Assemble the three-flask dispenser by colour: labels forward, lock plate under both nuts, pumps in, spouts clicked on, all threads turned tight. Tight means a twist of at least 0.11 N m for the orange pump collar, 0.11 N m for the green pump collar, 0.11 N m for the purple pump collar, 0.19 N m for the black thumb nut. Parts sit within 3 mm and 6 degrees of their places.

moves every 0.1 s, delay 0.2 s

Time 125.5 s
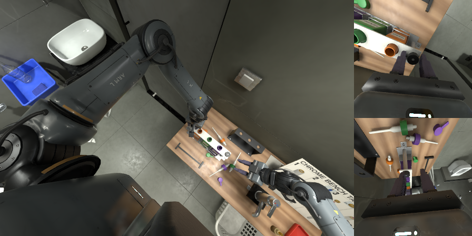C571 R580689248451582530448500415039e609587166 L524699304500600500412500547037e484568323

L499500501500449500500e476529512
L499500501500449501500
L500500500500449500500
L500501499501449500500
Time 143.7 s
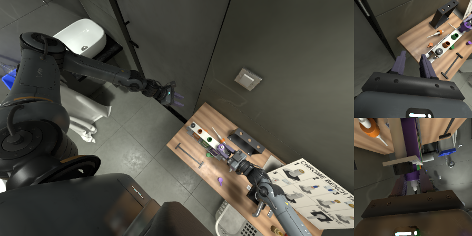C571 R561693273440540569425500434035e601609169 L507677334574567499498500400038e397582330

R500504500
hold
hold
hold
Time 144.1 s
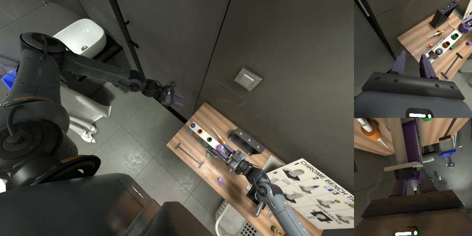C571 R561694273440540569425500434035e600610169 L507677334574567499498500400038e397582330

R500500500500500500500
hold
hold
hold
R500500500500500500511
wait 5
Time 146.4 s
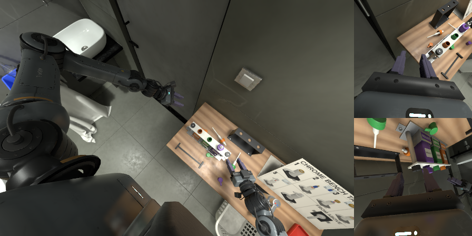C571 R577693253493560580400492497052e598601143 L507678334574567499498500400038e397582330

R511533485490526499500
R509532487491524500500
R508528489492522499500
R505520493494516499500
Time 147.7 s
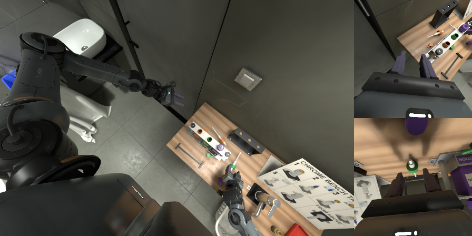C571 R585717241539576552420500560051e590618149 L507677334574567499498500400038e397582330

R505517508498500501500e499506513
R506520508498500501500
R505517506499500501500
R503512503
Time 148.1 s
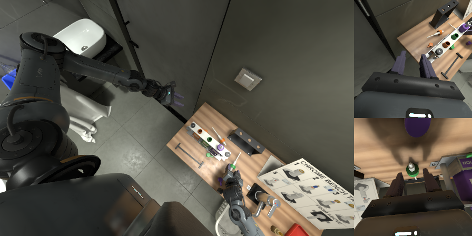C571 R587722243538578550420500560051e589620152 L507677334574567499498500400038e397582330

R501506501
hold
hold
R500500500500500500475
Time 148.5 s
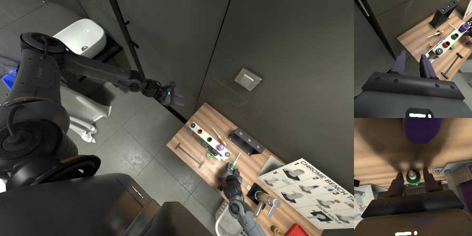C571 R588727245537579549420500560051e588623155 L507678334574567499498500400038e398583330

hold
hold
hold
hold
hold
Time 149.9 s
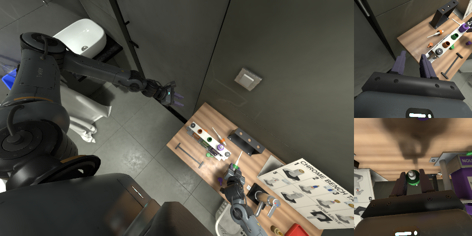C571 R587714245539577550414511550034e591618152 L507678334574567499498500400038e397583330

R492455509480470477500e514482509
R489456512481470477500e513485515
R486458515481470476500e513486523
R483462519481470476500e513488533
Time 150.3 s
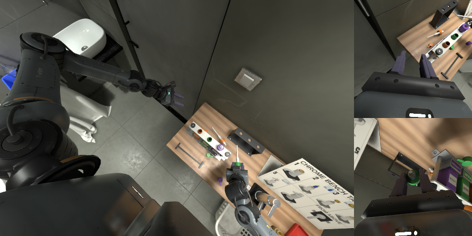C571 R584694249544576547413550501034e598609155 L507678334574567499498500400038e397582330

R479465522481470476500e511488540
R476468525480470476500e506494540
R474471527480471477500e499505535
R474472529481471477500e493514528
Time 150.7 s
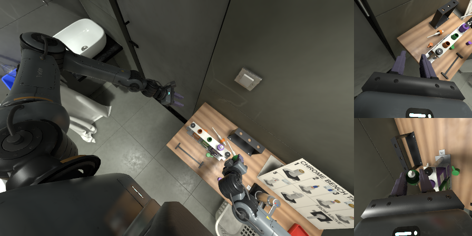C571 R576677257550573547447568450034e604603168 L508677334574567499498500400038e397582330

R471474527481470477500e489518526
R473472529481470476500e487518527
R473473529481470477500e483521525
R472475529481470477500e482520527
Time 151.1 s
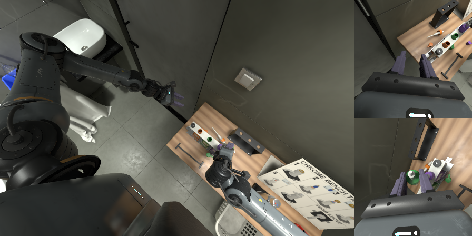C571 R564665270553568550502558419034e601607181 L508678334574567499498500400038e397582330

R473480529481471477500e482517529
R478497523483472478500e487507526 L500499500
R486515514485475481500e495498520
R494520506489483487500e500494513
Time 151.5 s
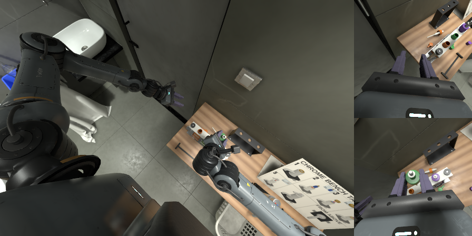C571 R552656282553565554554524419034e593616193 L507677334574567499498500400038e397582330

R498514502493490493500
R500508500496495497500
hold
R500501499500500500500
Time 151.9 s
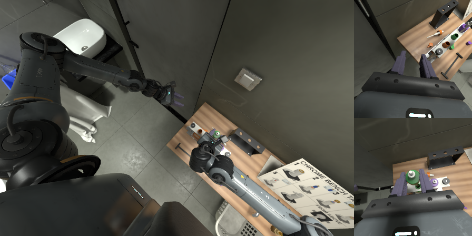C571 R549663285552564557574501432034e592615199 L507677334574567499498500400038e397582330

R500500500
hold
R500500500500500500500
hold
hold
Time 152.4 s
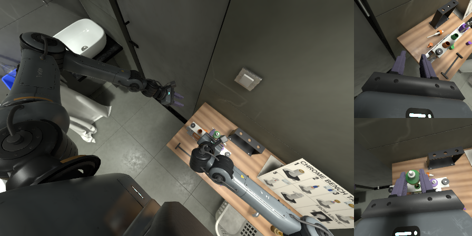C571 R549663284552564557574500433034e592615199 L507677334574567499498500400038e397582330

R500504501
R500509501
R500515501
R500522500
R500526500
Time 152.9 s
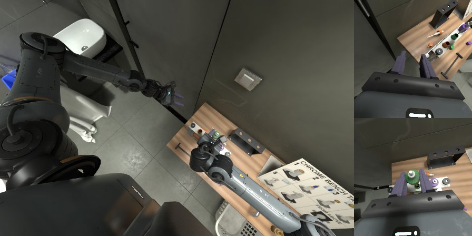C571 R549666285552564557574500433034e592614201 L507677334574567499498500400038e397582330

R500527500
R500528500
R500529499500500500500
R499527500
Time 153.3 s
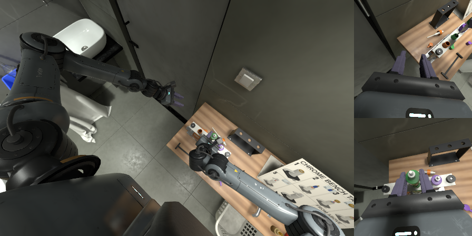C571 R549677285552563557574500433034e592610207 L507677334574567499498500400038e397582330

R500525500
R500519500
R500512499
R499509499
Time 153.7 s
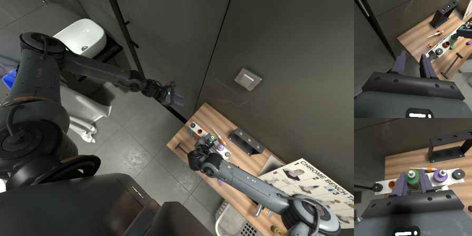C571 R550689285552563557574500433034e589609214 L507677334574567499498500400038e397582330

R500508500
R500507500
R500505500
R500504500
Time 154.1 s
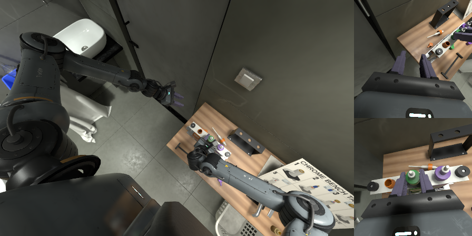C571 R550693285552563557574500433034e587609216 L507677334574567499498500400038e397582330

R500504500
hold
hold
hold
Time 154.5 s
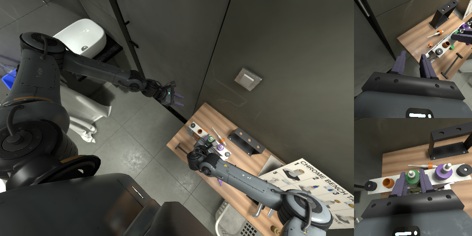C571 R549695285552563557574500433034e587609217 L507677334574567499498500400038e397582330

R500501500500500499511
hold
R500501500
R500501500500500500500
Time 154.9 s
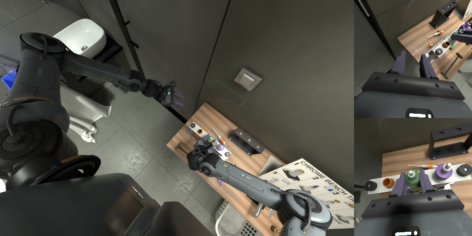C571 R549695285552563557574500433034e586609217 L507677334574567499498500400038e397582330

hold
hold
hold
hold
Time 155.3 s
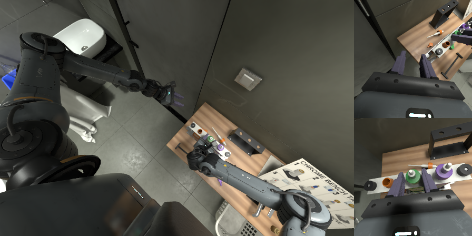C571 R549695285552563557574500433045e586609217 L507677334574567499498500400038e397582330

R498494497
R496487495500499500504
R496478493498496501500
R498470493496492503500
R506468496493484505500
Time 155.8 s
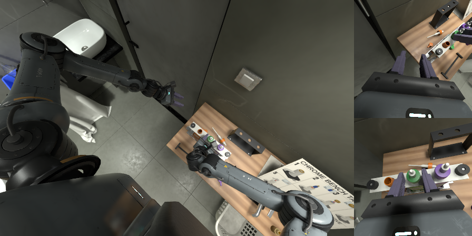C571 R548692283552563558574500433045e587609216 L507677334574567499498500400038e397582330

R515471499491477505500e533479454
R525480499491472504500e534460460
R531492496493470503500e531447468
R537501496497468502500
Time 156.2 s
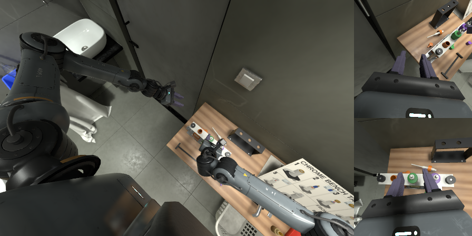C571 R551679282534572561588499452049e599603201 L507677334574567499498500400038e397582329

R539509494499467502500
R542512493501467501500e509483462
R542514493502468500500e504494471
R539519491502469501500e501499486
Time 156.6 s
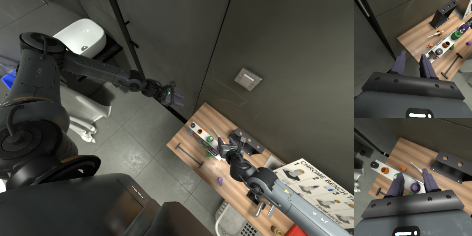C571 R566679280502577564600500497049e609584186 L507677334574567499498500400038e397582329

R534524493503472503500e499504503
R524530495504479504500e496516511
R512535497505486505500e492529511
R504538500506491507500e488536512
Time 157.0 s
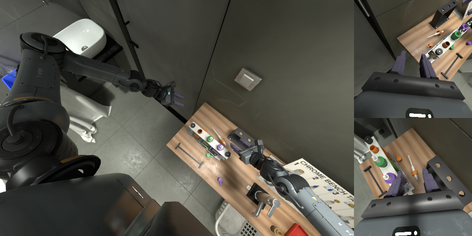C571 R586686274471574561591501542049e614582177 L511677332574567499498500400038e401582327

R500539502506495507500
R499538503506497507500
R499536502506497506500
R499527501504498504500
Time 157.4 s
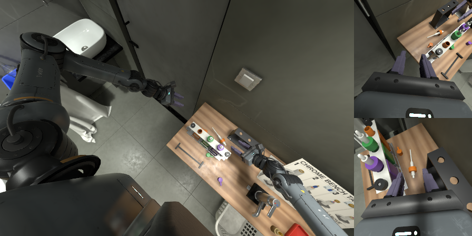C571 R590702274455566561583505556049e609596183 L511677332574567499498500400038e401582327

R500518500503499503500
R501509501
hold
hold
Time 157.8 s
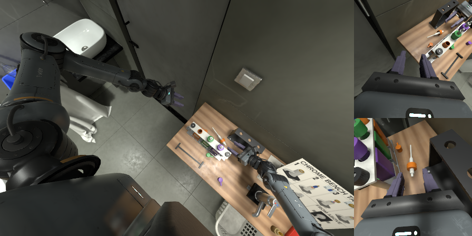C571 R589715274448557563580507559049e601610188 L511677332574567499498500400038e401582327

hold
hold
hold
R498503502
R494506505
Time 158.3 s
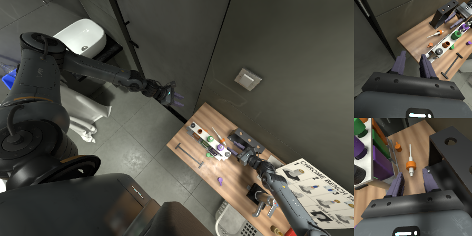C571 R589715274448557564580507559049e600611188 L511677332574567499498500400038e401582327

R489510510
R486513514
R485514515
R486513514500501501500
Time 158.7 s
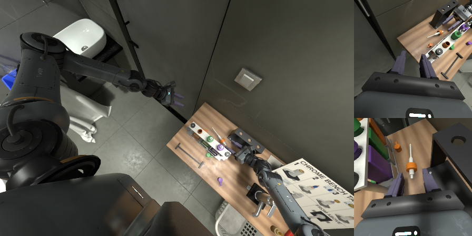C571 R586719277448557563580507559049e598614191 L511677332574567499498500400038e401582327

R489510511
R492507508500500500500
R495505506
R496504504
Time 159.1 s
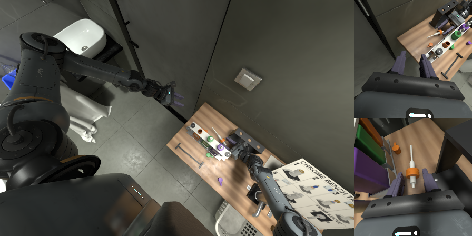C571 R580724283448557564580508559049e591620197 L511677332574567499498500400038e401582327

hold
hold
R501500500500500500477
hold
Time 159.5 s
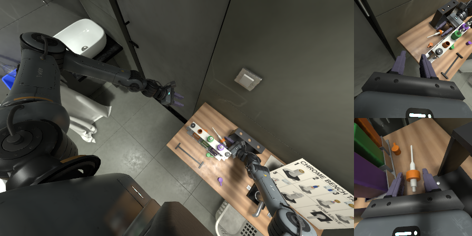C571 R579725284448557564580507559049e588621199 L511677332574567499498500400038e401582327

hold
hold
hold
hold
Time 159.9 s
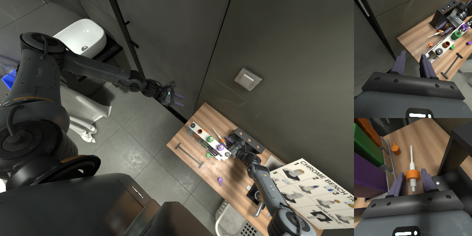C571 R579725284448557564580507559037e588621199 L511677332574567499498500400038e401582327

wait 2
R504496496
R508492492
R514488487
R517484483499500500500
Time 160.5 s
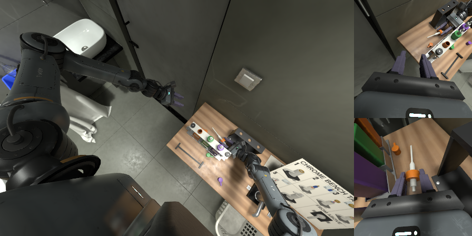C571 R579724284448557564580507559035e589621198 L511677332574567499498500400038e401582327

R519478482494505505500
R518473483488512511500
R509468490482520517500
R499464498478525521500
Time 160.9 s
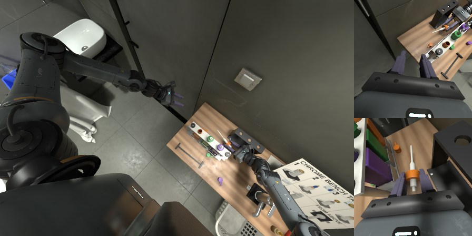C571 R587717277449558563582512556035e598613191 L511677332574567499498500400038e401582327

R488464504477527523500
R481467507478528523500
R476470509478528523500
R474471510478529523500
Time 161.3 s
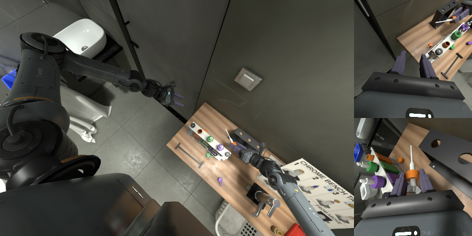C571 R587702275453563562586549516035e607602179 L511677332574567498498500400038e401582327

R474472511479530522500
R473473510479531522500e502497498
R473473510480531522500e501498501
R473472511481532522500e500500504
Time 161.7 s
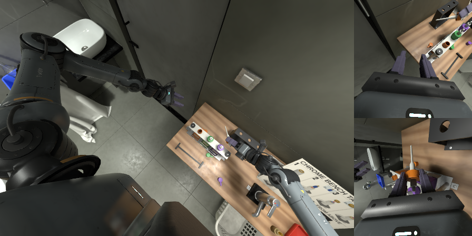C571 R576689279458568560560570462035e608599174 L511677332574567498498500400038e401582327

R473473510481532522500e499501507
R472473510482533522500e498502511
R472474510482533521500
R472475511483534521500
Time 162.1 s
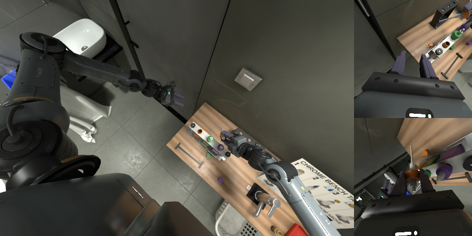C571 R561678286464573558508565424035e605600178 L507677334574567499498500400038e397582330

R470476512484534521500
R469480511484534520500
R469488511485533518500
R471497511488529516500
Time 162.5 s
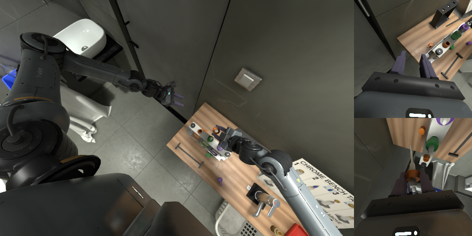C571 R552666288469577556450537422035e607601183 L511677332574567499498500400038e401582327

R478501508492521512500e490508521
R487502505495513507500
R495501502497506503500
R498500500499502501500
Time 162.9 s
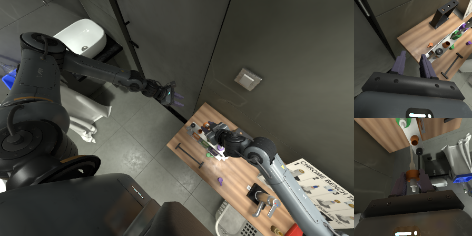C571 R539663293474580554416509446035e602606194 L511677332574567499498500400038e401582327

R500500500
hold
hold
hold
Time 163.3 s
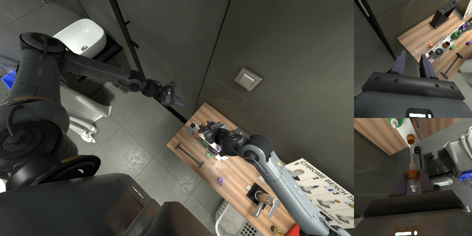C571 R534664296475581553413505451035e597607199 L507677334574567499498500400038e397582330

R500503501500500501500
R501508502
R500516501500500501500
R499522500
R499526499
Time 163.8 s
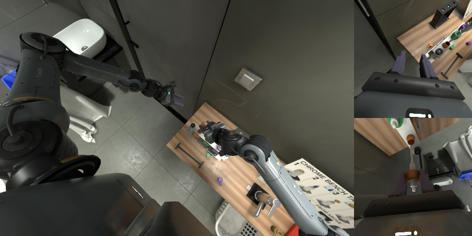C571 R535666296474581553413505451035e597608199 L507677334574567499498500400038e397582330

R500528500
R500529500
R500528499
R500526500
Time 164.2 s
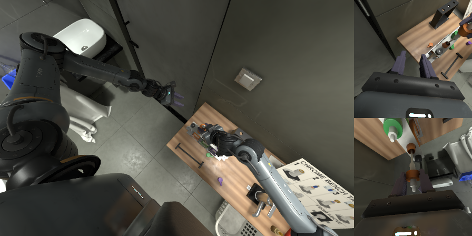C571 R534677296474581553413504451035e595613197 L507677334574567499498500400038e397582330

R500524500
R500519499
R500513500
R501509500e499501501
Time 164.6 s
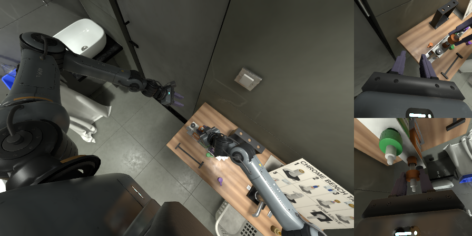C571 R534689296474581553413504450035e591618195 L507677334574567499498500400038e397582330

R500508500e500500501
R500506500
R499505500
R500504500
